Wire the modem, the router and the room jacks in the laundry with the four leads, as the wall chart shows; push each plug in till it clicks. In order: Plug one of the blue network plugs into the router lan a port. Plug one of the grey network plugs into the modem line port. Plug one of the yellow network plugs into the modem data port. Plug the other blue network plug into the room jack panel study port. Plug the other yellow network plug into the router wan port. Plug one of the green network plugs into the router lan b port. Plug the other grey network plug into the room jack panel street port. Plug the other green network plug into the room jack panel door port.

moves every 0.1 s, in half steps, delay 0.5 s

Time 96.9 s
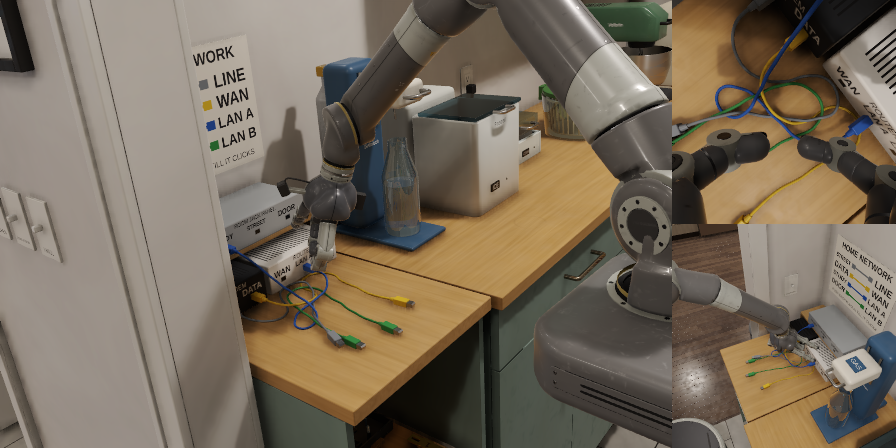C523 R472644544467594500480493598023t500475658i530625657m500522660r470622659e554519494

hold
hold
hold
R502500501
hold
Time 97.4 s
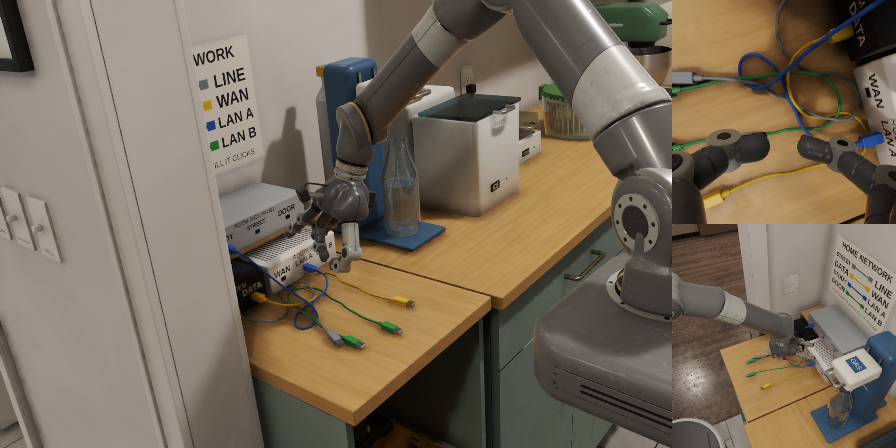C523 R478646544469594489449493586023t500475658i530625657m500522660r470622659e560522500

hold
hold
R511502500500484500500
R518506499500468500500
R522508499500464500500
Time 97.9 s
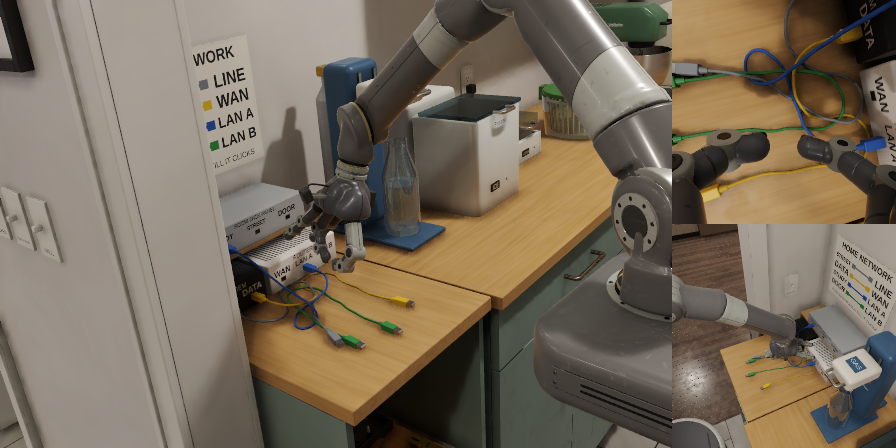C523 R478647544469594489448493585023t500475658i530625657m500522660r470622659e560522501

R521506498500464500500
R521506498500462500500
R521508498500462500500
R521508498500464500500
R519508497500464500500
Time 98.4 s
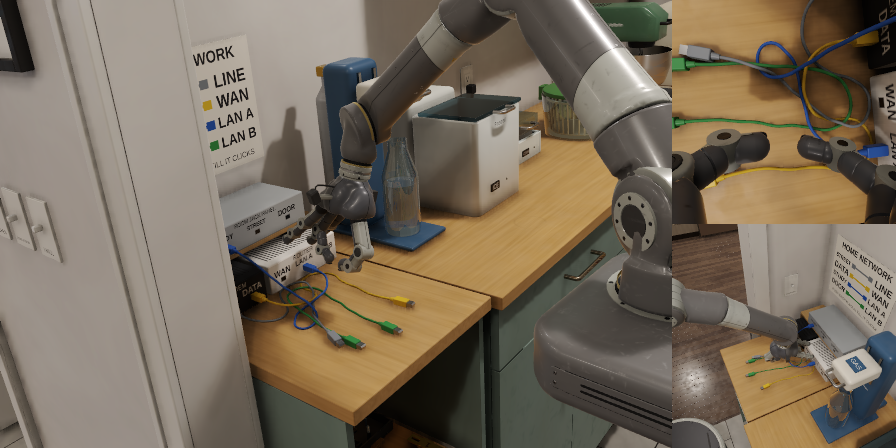C523 R481648543472594483433493574023t500475658i530625657m500522660r470622659e562524503

R519506495500464500500
R521506498500464500500
R521506498500464500500
R519508495500464500500
R519508495500464500500
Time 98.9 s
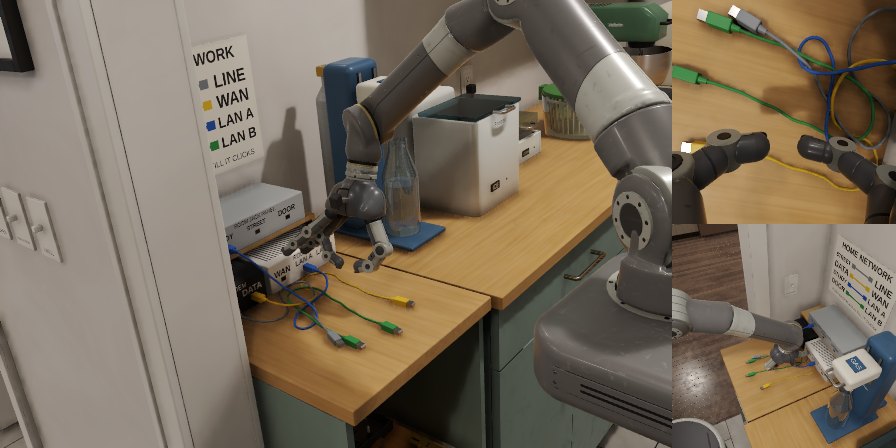C523 R487649542479594475411492545023t500475658i530625657m500522660r470622659e565529508

R519506497501462498500
R519506497501462498500
R518508495500464500500
R519508495500464500500
R521506498500464500500
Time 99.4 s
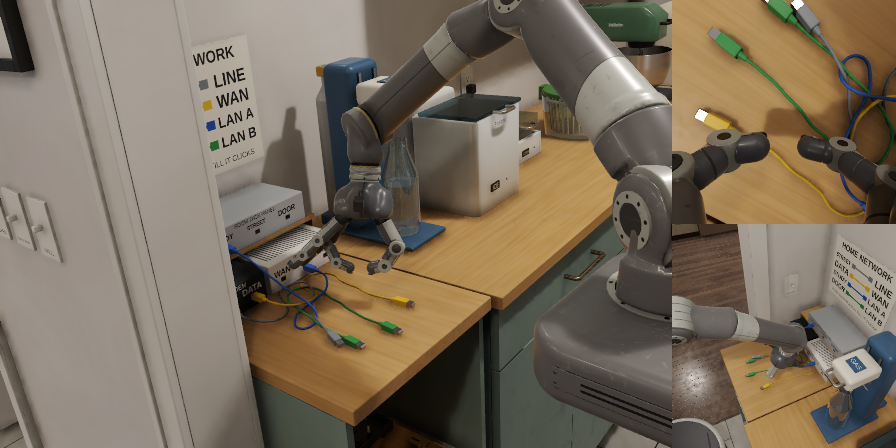C523 R493651541488594469401491511023t500475658i530625657m500522660r470622659e565532510

R519506497500464500500
R519508495501464498500
R519508495501464498500
R519506495498462499500
R519506495498462499500
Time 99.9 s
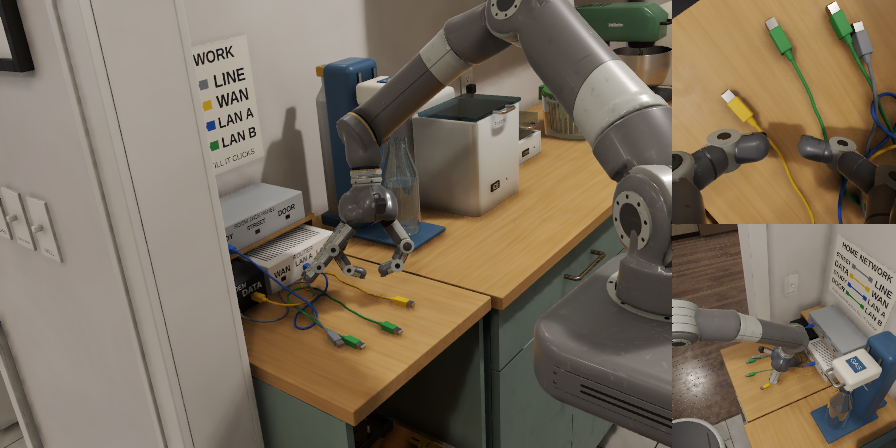C523 R499653540499595467404491475023t500475658i530625657m500522660r470622659e564534512

R519506497500466500500e501504503
R510504498500480500500
hold
hold
hold
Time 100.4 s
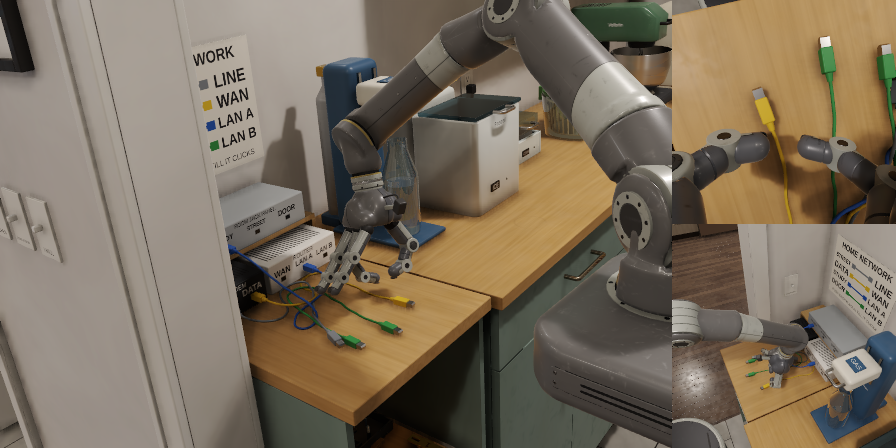C523 R504655539511594469419491443023t500475658i530625657m500522660r470622659e563536512

hold
hold
hold
hold
R510518491502498501500
R517538486
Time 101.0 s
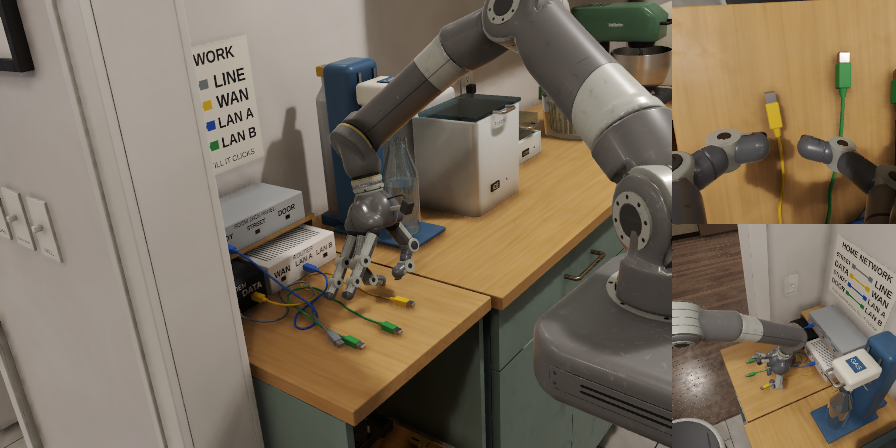C523 R506656539514594470424491436023t500475658i530625657m500522660r470622659e563536512

R514542489
R507538494
R503530497
R501520498
hold
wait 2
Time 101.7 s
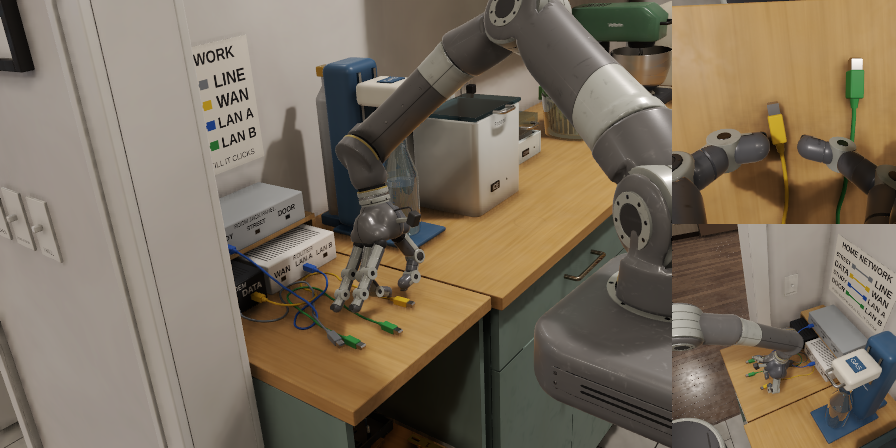C523 R508663537514595471425491435023t500475658i530625657m500522660r470622659e564538514

Rt500503501m500495500r500503498
Rt500504501
Rt500504501m500495500
R498504499t500504501m500495500
Rm500495500
Rt500498500m500499499
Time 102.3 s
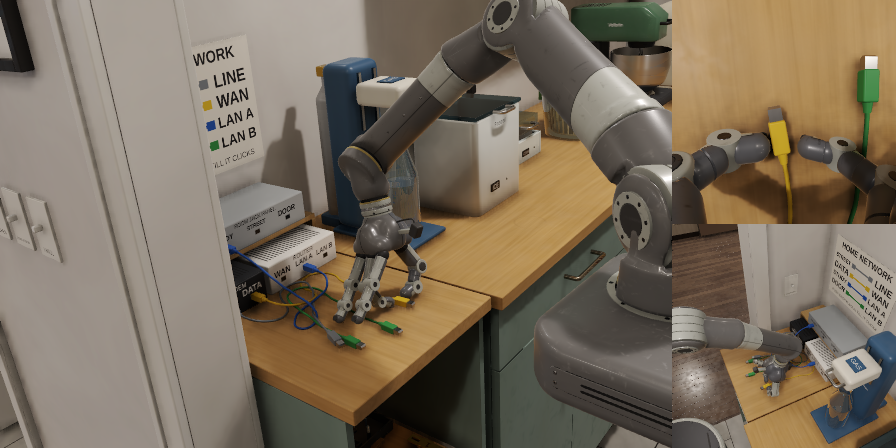C523 R509667537514595471424491435023t500476657i530625657m500522660r470622659e563540514

Rt500502498i500498502m500493496r500497503
Rt500507496i500494505m500487492r500493506
R500502500t500510495i500491508m500482490r500493506
R500494500i500491507m500485491r500492506
R498484499t500511495i500492506m500484492r500492506
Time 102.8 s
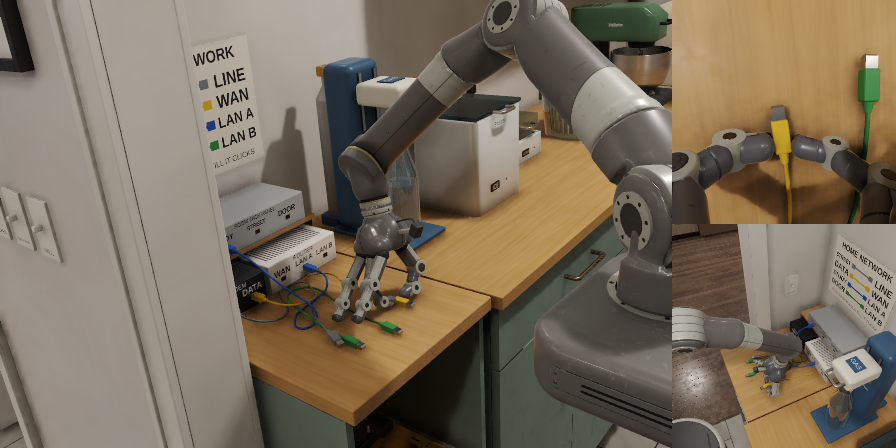C523 R509667537514595471424491435013t500480658i530625657m500516661r470625657e563540514

R500474500t500508497i500492506m500489495r500492506
R500470500t500505498i500492505m500494498r500492505
R500464500i500492505r500492505
R501464498m500493497r500492505
R501478498i500493504r500492505
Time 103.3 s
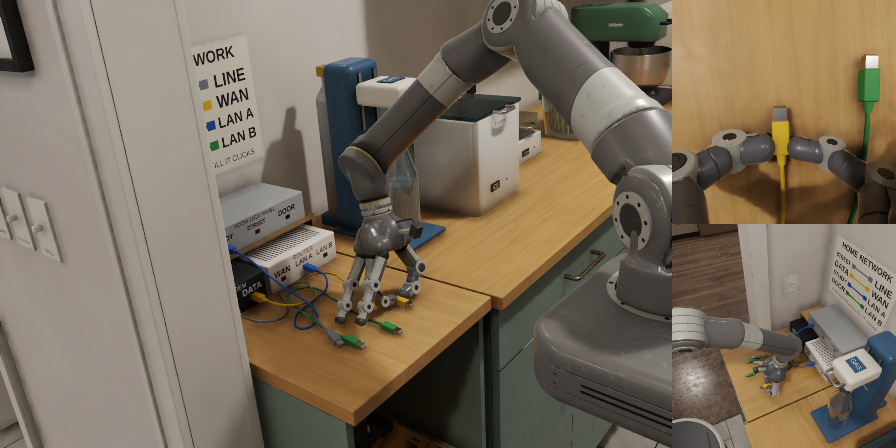C523 R508666537514595471425491435009t500480657i530616665m500513658r470616664e564539514

R500492500r500492505
hold
Ri500496502r500497501
R500500500500502500500
R495494496500516500500
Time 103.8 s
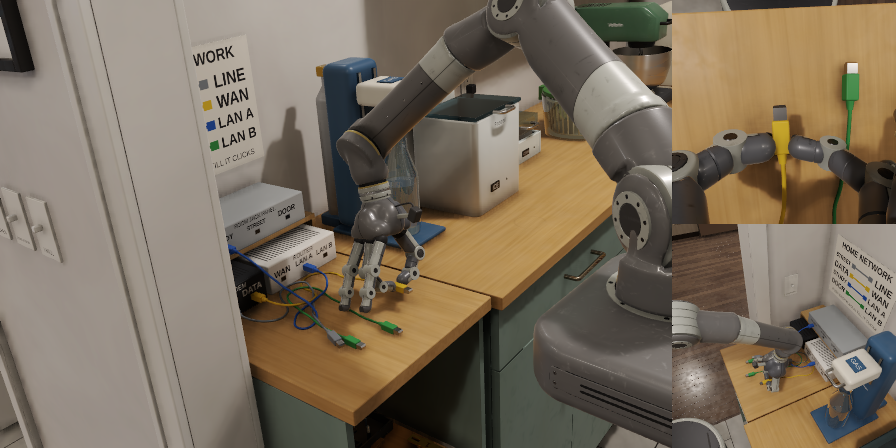C523 R508657537514595471425491435010t500480657i530605671m500514660r470605672e565534511

R490486493500530500500i500498501r500498501
R488484493500536500500m500492496r500497501
R488484493500536500500t500507497m500490495
R488484493500536500500t500508496m500488494
R488484493500536500500t500509496i500499500m500486493
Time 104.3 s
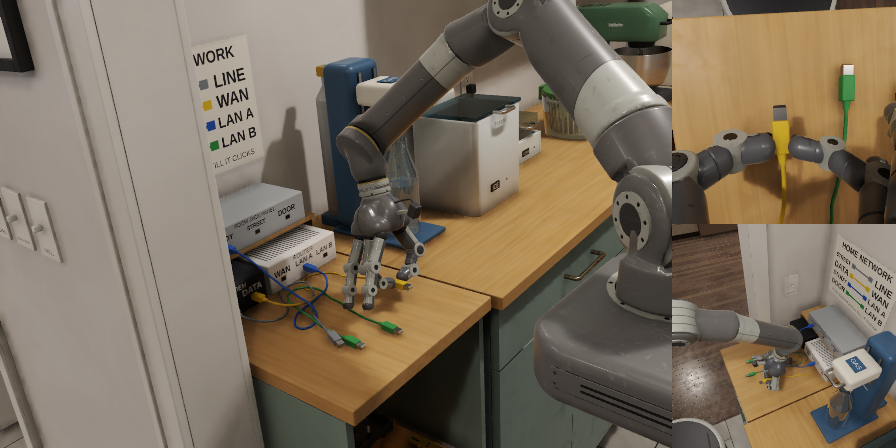C523 R508657537513595471423491437010t500480657i530599675m500514660r470597675e565533511

R488486493502536501500t500510495m500485492e516486494
R487488494502536501500t500511494i500499500m500483490
R486490496499536502500i500498500
R485492500499536502500t500512494m500482490
R484494502500536500500
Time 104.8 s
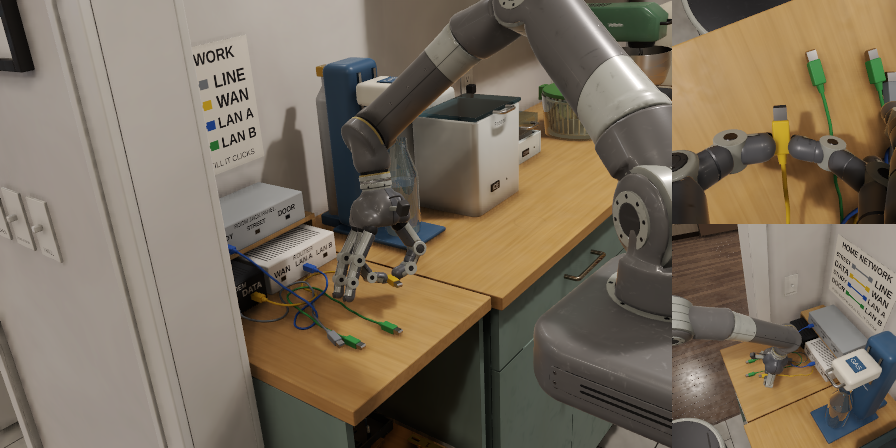C523 R505653534503595468406492466010t500481657i530597676m500514660r470594676e568529509

R483496503500536500500
R482498505500536500500
R482500507500536500500
R482500507499534502500
R482500507501534503500
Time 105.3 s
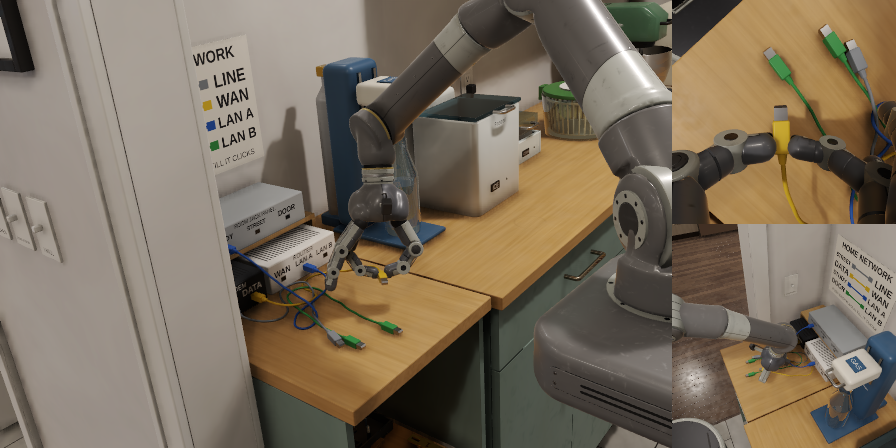C523 R500650534492595470400492501009t500481657i530594676m500513660r470594676e570526507

R481502509502536501500
R480502506500536500500
R480502506500536500500
R481500509502536501500
R481500509502536501500
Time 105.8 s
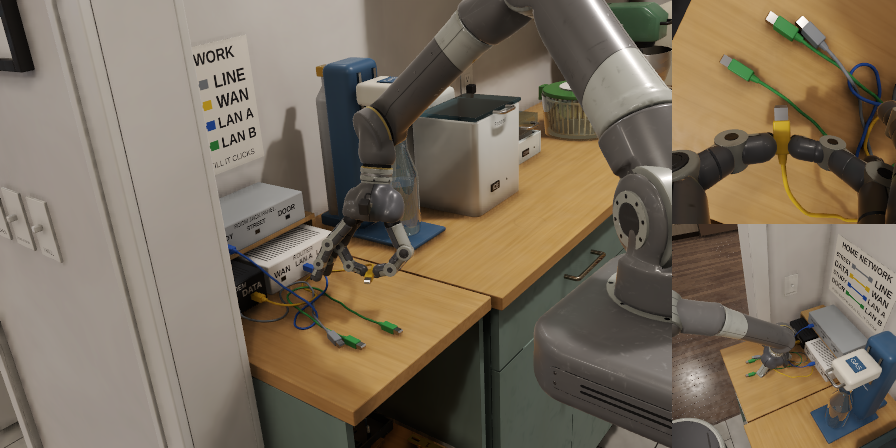C523 R495650535482595474407492535009t500481657i530594676m500514660r470594676e569524505

R482502507500536500500
R482504507500536500500
R481504509500536500500
R481502509502536501500
R481502509502536501500
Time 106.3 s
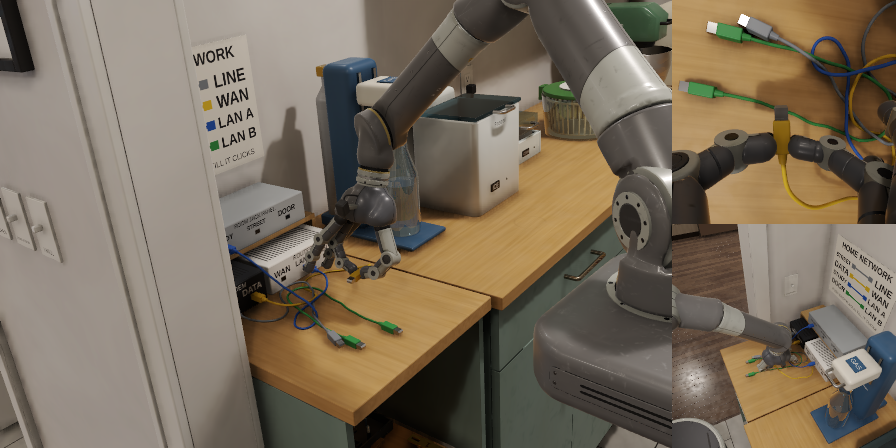C523 R489650538474595482424492565009t500481657i530594676m500514660r470594676e566521502

R482504507500536500500
R483506508500536500500
R483506510500536500500
R481504509502536501500
R480504511503534499500
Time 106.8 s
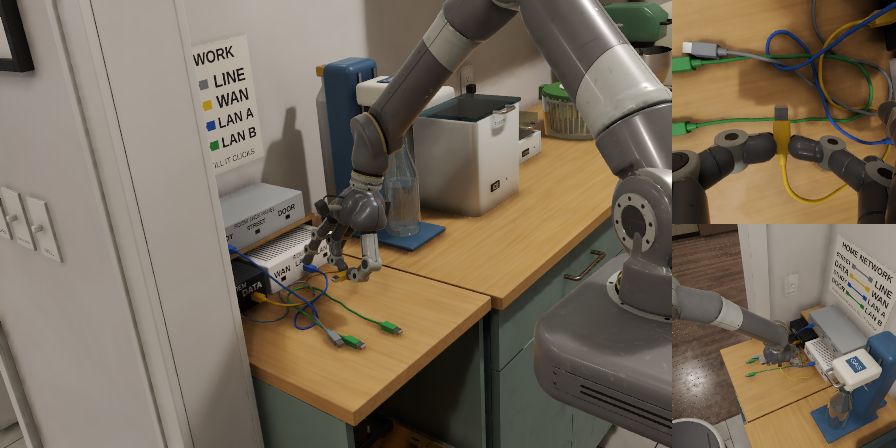C523 R484651540470595492451492587009t500481657i530594676m500514660r470594676e561520498

R481504509501534498500
R481504509500536500500
R483506510502536501500
R481506509502536501500
R481506509501536498500
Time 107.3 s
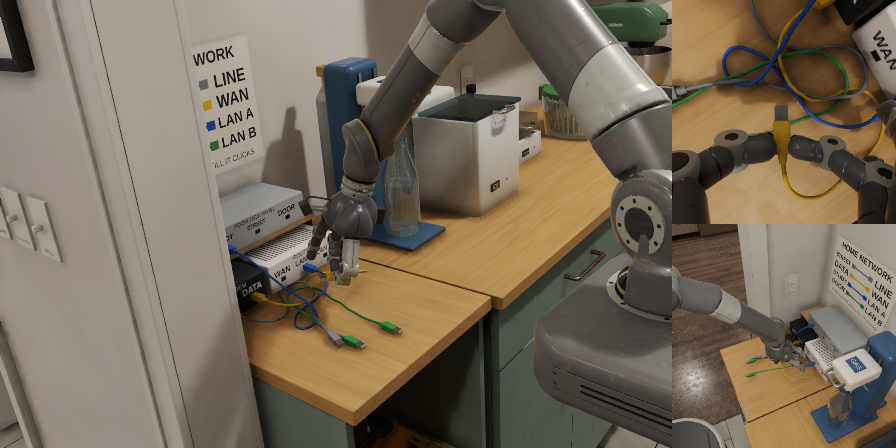C523 R479653543469595502484492598009t500481657i530594676m500514660r470594676e552519493

R481506509501536498500
R482506512502536501500
R482508512502536501500
R484508512501536498500
R483510510501536498500
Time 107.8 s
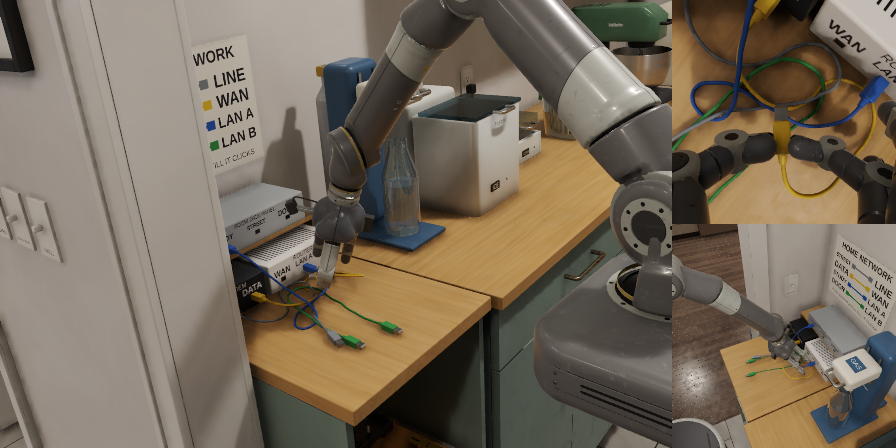C523 R473654546472595512519493598009t500481657i530594676m500514660r470594676e541520486

R483510510500536500500
R484510512500536500500
R486508511503532499500
R490506507503520499500
hold
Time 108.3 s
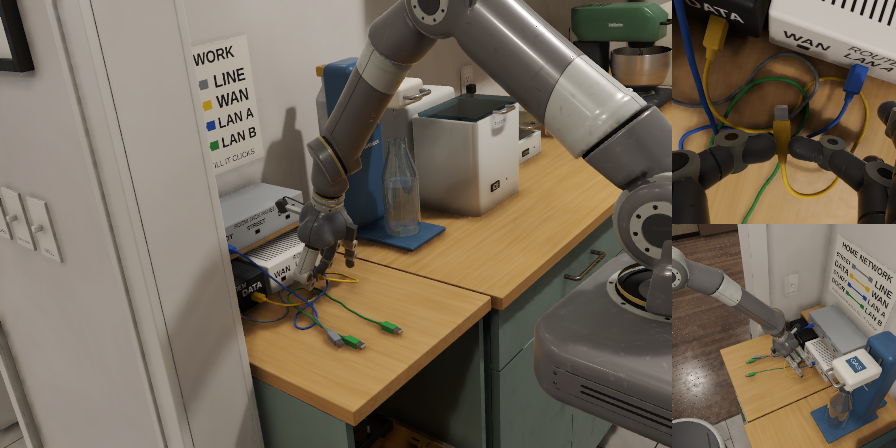C523 R469656550479595521552493585009t500481657i530594676m500514660r470594676e529524478

Rt500510495i500500501m500483491
Rt500507497i500499501m500488494r500499501
Rt500505498m500490496
R498502499i500499500r500499500
R490510507498498499500
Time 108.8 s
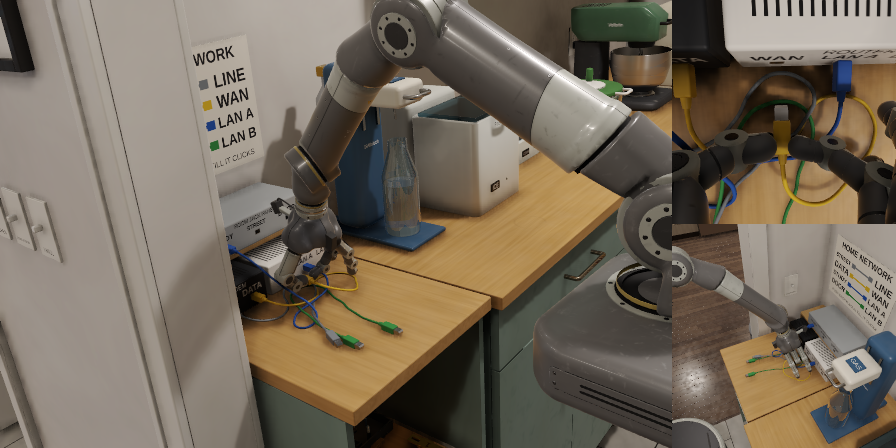C523 R465659552485595526572492569009t500481657i530594676m500514660r470594676e520529473

R481518513497498497500i500501500r500501499
R477518518497500497500
R476512520497500497500
R481504518498498499500
R485500513
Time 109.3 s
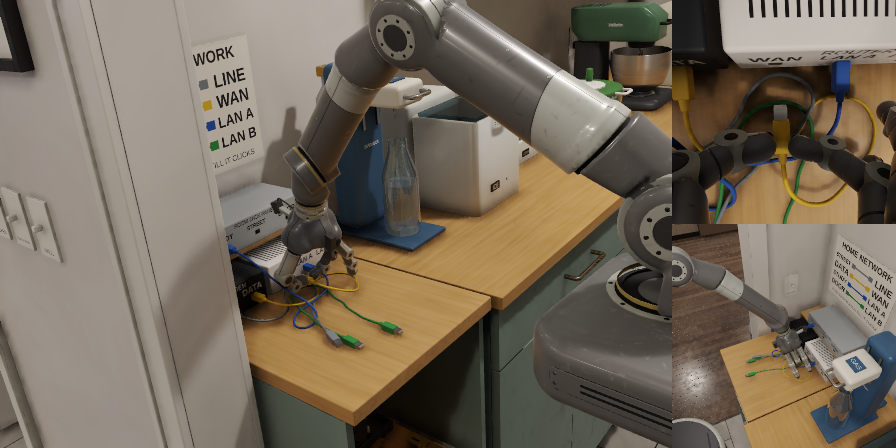C523 R465659552485595526572492569010t500481658i530593677m500514660r470593677e520531474

R487498510502502501500
R489500506502506501500
R489500504500508500500
R494500504500510500500
Rt500507497m500489495
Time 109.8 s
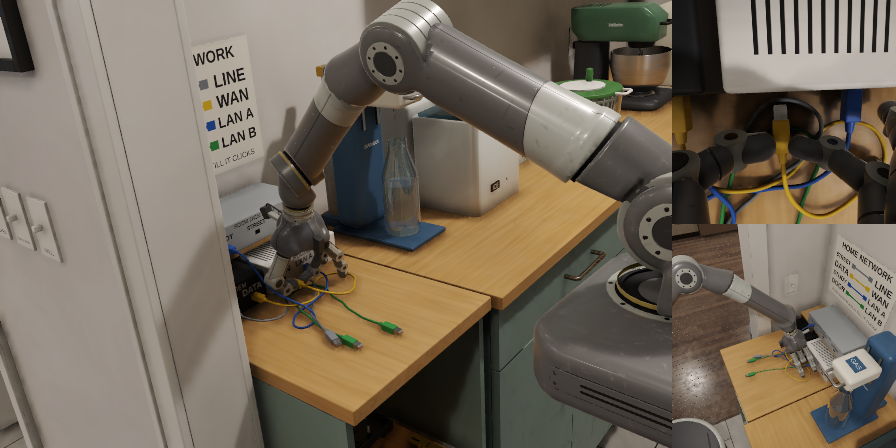C523 R459662557487596524571492570010t500481658i530595677m500514660r470594676e516538477

R495500502t500508496m500487493
Rt500509496m500485492
Rt500510495m500484491
Rt500511494m500481489
R494500504t500512494
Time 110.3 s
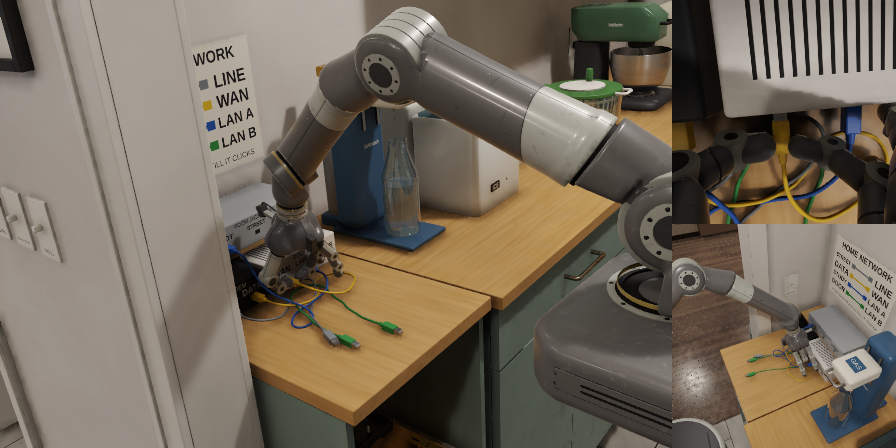C523 R457662558488596525575492565010t500481658i530595677m500514660r470594676e514540476

R493502506m500480489
R492502508
R492500508
R492500508
hold
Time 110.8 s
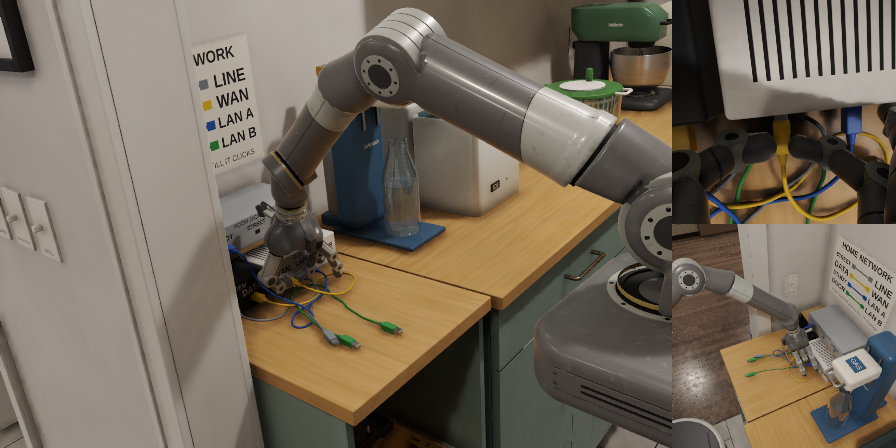C523 R457662558488596525575492565009t500481658i530595677m500514660r470594676e514541476

hold
R497500501t500510495i500503498m500483490r500503499
R499500497t500505497i500511494m500492495r500513493
R501500498t500499500i500524485m500502499r500525485
R501500498t500497500i500522486m500506500r500521487
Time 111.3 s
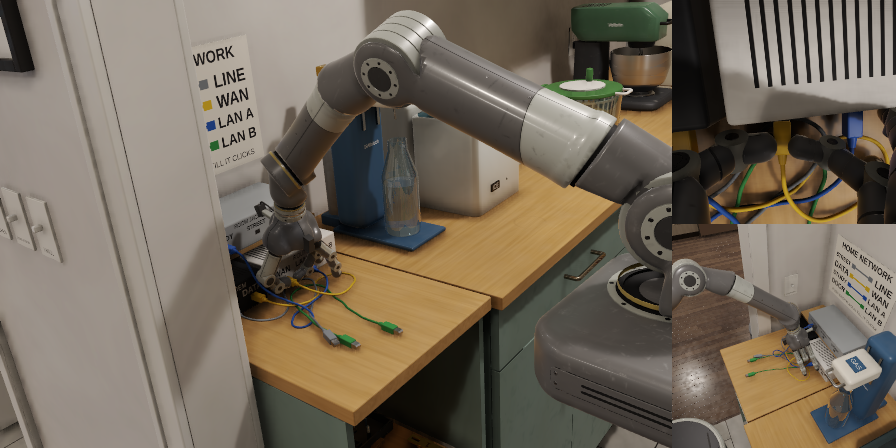C523 R456662559488596525575492565009t500482657i530595677m500514660r470594676e514541476

R507502494501496503500t500496500i500516489m500506500r500515489
R515504491502490505500i500511492m500505500r500510492
R520504489503488508500m500502500
R521502487502490510500t500498500
R515502491502494505500m500499500
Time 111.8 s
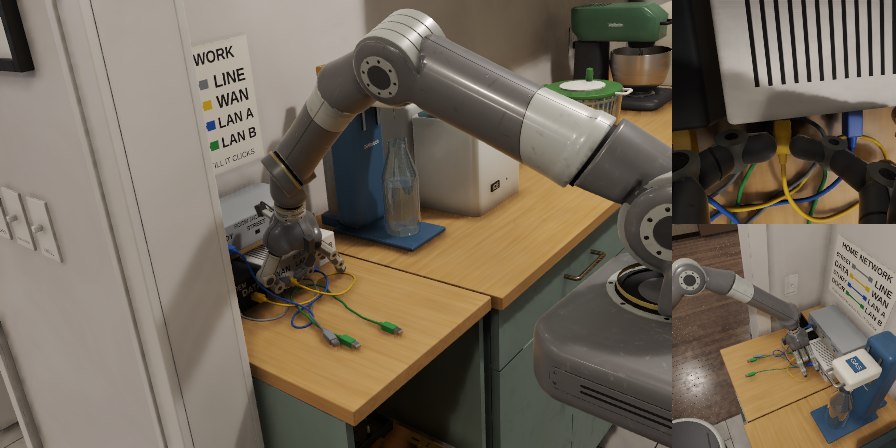C523 R456662559488596525575492565013t500480658i530614665m500517660r470615665e514541476

Rt500500501
R499500497
Rt500504500m500496500
Rt500505500m500495500
Rt500505500m500495500
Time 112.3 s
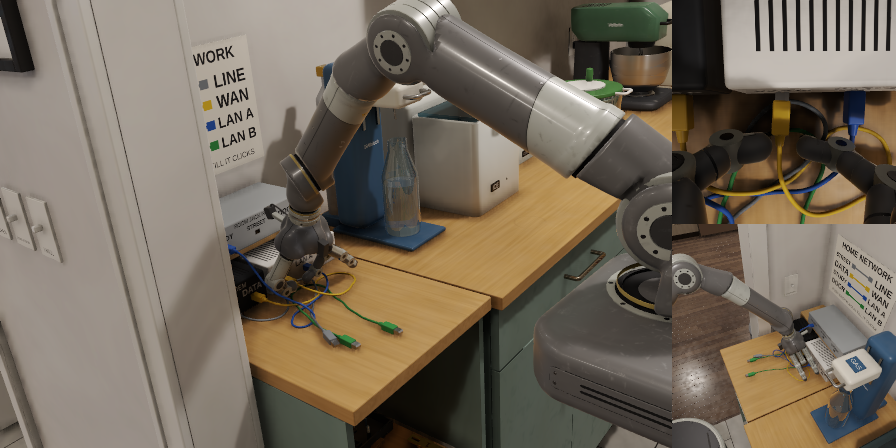C523 R460663556480594526570495571020t500477657i530624657m500521660r470625657e520534478

Rt500504500m500495500
Rt500504500m500495500
Rm500495500
Rt500504500m500495500
Rt500504500m500495500
